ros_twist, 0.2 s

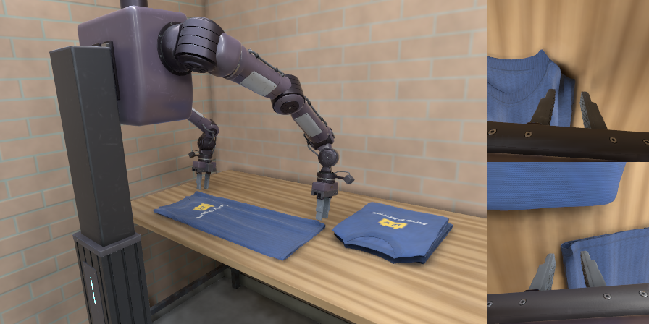R 527 -293 43, -22 0 -98, -98 -2 22, 36. L 511 326 44, -22 0 -98, 98 1 -22, 36. Base. Camera -470 -833 522, 72 65 -24, 66 -75 -5

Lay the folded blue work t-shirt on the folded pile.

right_twist: {linear: {x: 0.014, y: 0.002, z: 0.057}, angular: {x: 0.02, y: -0.16, z: 0.01}}
right_gripper: {position: 0.036}
left_twist: {linear: {x: 0.017, y: 0.001, z: 0.055}, angular: {x: 0.01, y: -0.16, z: 0.00}}
left_gripper: {position: 0.036}
cmd_vel: {linear: {x: 0.000, y: 0.000}, angular: {z: 0.00}}
